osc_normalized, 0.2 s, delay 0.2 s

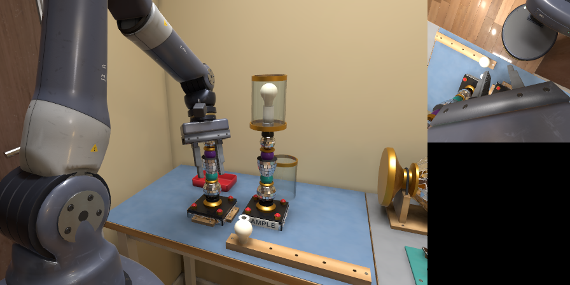R 394 -60 205, -24 -25 -94, -71 71 -1, 40. Base. Camera -122 -348 458, 84 45 -29, 46 -89 -4

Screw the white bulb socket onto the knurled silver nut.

[0.095, -0.064, -0.155, -0.078, 0.015, 0.506, 0.27, 0.000, 0.000, 0.000]
